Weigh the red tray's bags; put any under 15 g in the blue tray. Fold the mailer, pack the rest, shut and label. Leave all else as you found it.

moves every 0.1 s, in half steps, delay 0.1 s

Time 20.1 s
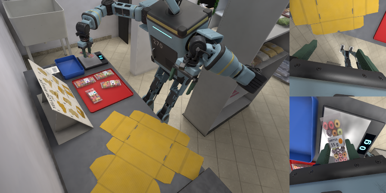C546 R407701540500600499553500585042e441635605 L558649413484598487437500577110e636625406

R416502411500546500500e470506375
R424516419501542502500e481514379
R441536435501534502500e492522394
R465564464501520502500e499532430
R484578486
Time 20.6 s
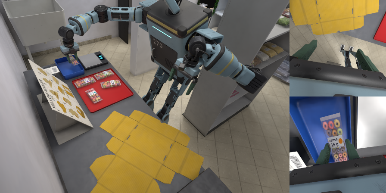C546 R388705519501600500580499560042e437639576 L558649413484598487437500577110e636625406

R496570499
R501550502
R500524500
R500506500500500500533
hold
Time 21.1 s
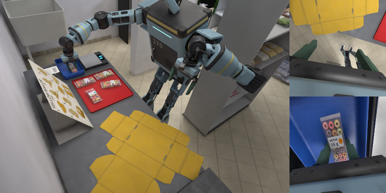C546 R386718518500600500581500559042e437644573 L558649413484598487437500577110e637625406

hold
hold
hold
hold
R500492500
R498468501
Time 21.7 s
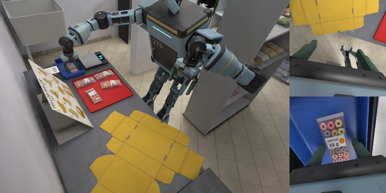C546 R387718518500600500581500559075e437644573 L558649413484598487437500577110e637625406

R500442500
R506422498500498500500
R524424487500490500500
R561450471500470500500e498470523
R594480456500454500500e499480519
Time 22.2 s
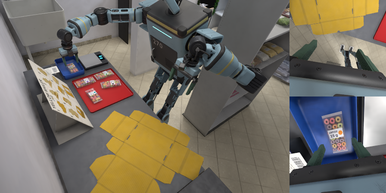C546 R390702517500600500577501564075e436636579 L558649413484598487437500577110e637625406

R609494450500448500500e499490511
R610500447499446498500e499498496
R610502447499444498500
R610502447500444500500
R612504447500446500500
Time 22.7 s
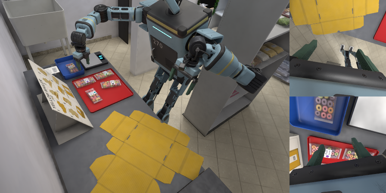C546 R419700504500600500537501593075e436635578 L558649413484598487437500577110e637625406

R610502447500446500500e501500458
R612502447501446498500e503498449
R612502447499446498500e505500443
R607502450500448500500e506502440
R594502456500454500500e509502442
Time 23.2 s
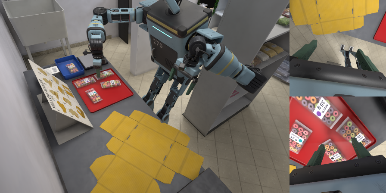C546 R449701490500600500488500599075e438635564 L558649413484598487437500577110e636625406

R570500466500466500500
R544500478499478498500
R520502490
hold
hold
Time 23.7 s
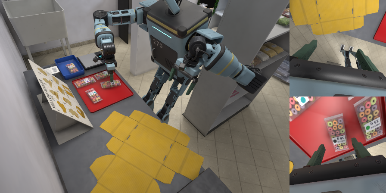C546 R462701484500600500466500594075e439636557 L558649413484598487437500577110e636625406

R501520502
R501544502
R501560502
R502560499
R502552501
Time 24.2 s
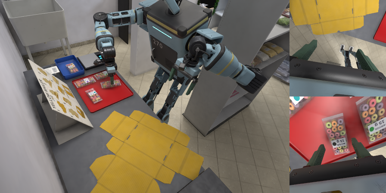C546 R462711484501600500466500594075e440642557 L558649413484598487437500577110e636625406

R502540499
R500522500
R500508500500500500461
hold
hold
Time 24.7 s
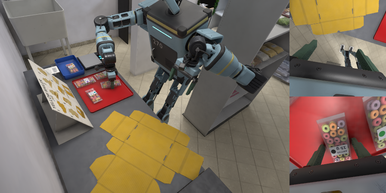C546 R463718484501600500466500594063e440645556 L558649413484598487437500577110e636625406

hold
R500496500
R500470500e496476501
R499440502
R486418518501506502500
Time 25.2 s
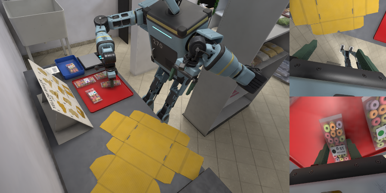C546 R463713484501600500466500594046e440641557 L558649413484598487437500577110e637625406

R471420539500514500500
R446446567500524500500
R429480590500532500500e487484605
R422498602500534500500e495490611
R421500605502536499500e502492613
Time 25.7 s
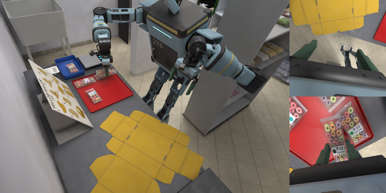C546 R450700500500600499485501599042e436634579 L558649413484598487437500577110e637625406

R420502603502536499500e510496605
R420502603502536499500e517498599
R420500601500536500500e521496594
R422502602500536500500e525496584
R422500602501536502500
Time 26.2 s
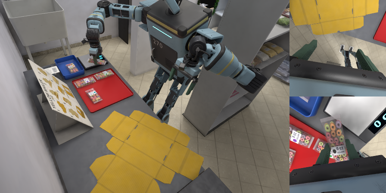C546 R429700527501600499519500598042e441634605 L558649413484598487437500577110e637625406

R423502598501534502500
R442530576502526499500
R462550550502518499500
R482558524
R495548505
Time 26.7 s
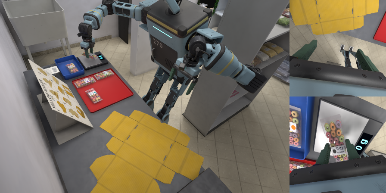C546 R413707547501600500542500591042e445636615 L558649413484598487437500577110e637625406

R500528500
R502508499498500501533
hold
hold
R499500498
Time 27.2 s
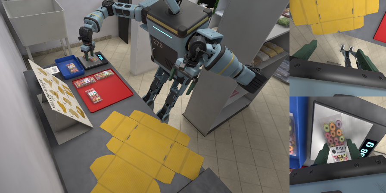C546 R413712547500600499542500591064e445637615 L558649413484598487437500577110e637625406

hold
hold
hold
hold
hold
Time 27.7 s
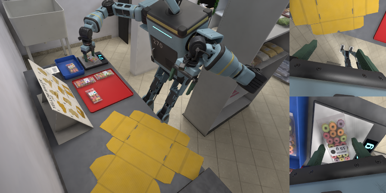C546 R413712547500600499542500591075e445637615 L558649413484598487437500577110e637625406

hold
R500500500500500500461
hold
hold
hold
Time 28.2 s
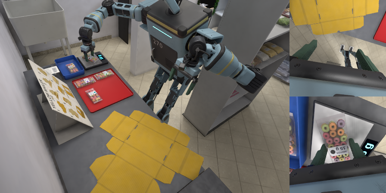C546 R413712547500600499542500591057e445637615 L558649413484598487437500577110e637625406

R500484500
R500454500
R514440482500494500500
R540448450502482499500e487480476
R561466421502472499500
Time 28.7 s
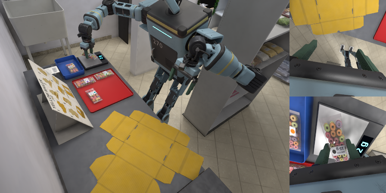C546 R415703545500600499539500592043e444634614 L558649413484598487437500577110e637625406

R572484406500466500500
R579498402500464500500
R580500399500462500500e473500416
R580500399500462500500e477498409
R578500400500464500500e482502405
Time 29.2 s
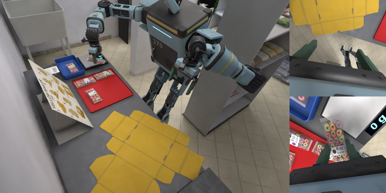C546 R435700520500600500507500600042e437634593 L558649413484598487437500577110e636625406

R580498399498464499500e489504399
R579502402499464498500e496506395
R579498402500464500500e503504389
R578498400498464501500e511504387
R582500399498462501500e521506387
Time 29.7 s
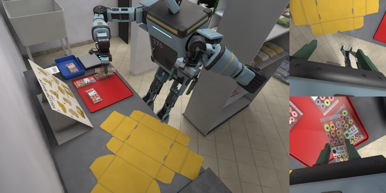C546 R457700493500600501473500596042e437635564 L558649413484598487437500577110e636625406

R578498400498464501500e530502388
R576508407500466500500e537506392
R570522415499468498500e540516404
R552538434498476499500
R528566465498488501500
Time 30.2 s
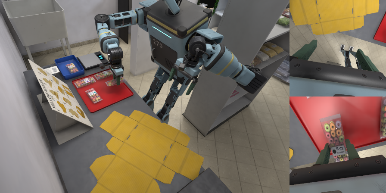C546 R477703468501600500444500583042e447638537 L558649413484598487437500577110e636625406

R508574490498496501500
R500562500
R498538501500500500500
R501518502
R500504500500500500533
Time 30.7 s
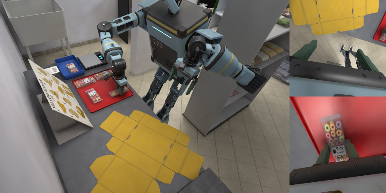C546 R479717466500600500442500581042e450646535 L558649413484598487437500577110e636625406

hold
hold
hold
hold
hold
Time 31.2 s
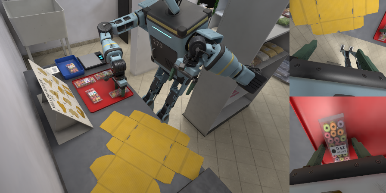C546 R479718466500600500442500581075e450646535 L558649413484598487437500577110e636625406

R500488500
R500468500
R499444502e493464504
R495426505e489454507
R480432526e479460529
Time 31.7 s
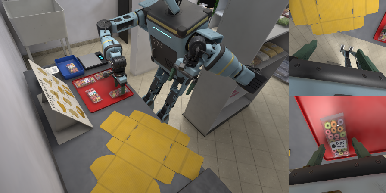C546 R479706466500600499442501581075e448639536 L558649413484598487437500577110e637625406

R458462559500498500500e467476561
R439482581500498500500e460486588
R433494589e464492597
R434500591502498499500e469496600
R434500591e478494601
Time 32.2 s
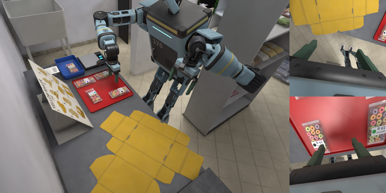C546 R464701486500600499441501580075e439635559 L558649413484598487437500577110e637625406

R437502588e485494597
R438500583500498500500
R447502572
R463500554
R479500531
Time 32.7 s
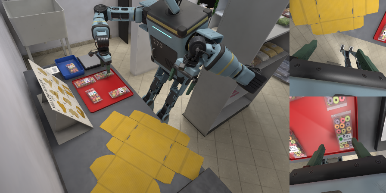C546 R449701506501600499439501580075e436635582 L558649413484598487437500577110e637625406

hold
R498500501
hold
hold
R497522505
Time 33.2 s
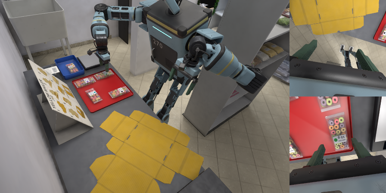C546 R448701508501600500440501580075e436635583 L558649413484598487437500577110e637625406

R496544507
R498560509
R497560505501500502500e501520496
R499552502
R500538500
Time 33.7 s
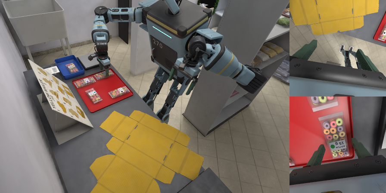C546 R447715509500600500439500580075e437640583 L558649413484598487437500577110e636625406

R500522500
R500512500500500500461
hold
R501512498497498497500
hold
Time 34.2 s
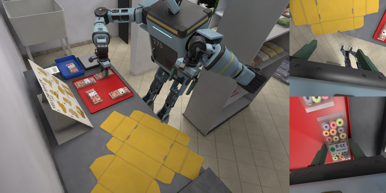C546 R447716509499600501440498580057e437641582 L558649413484598487437500577110e636625406

R504506499
R504482499
R500450500497498497500
R487422514498488499500
R474418532498476501500
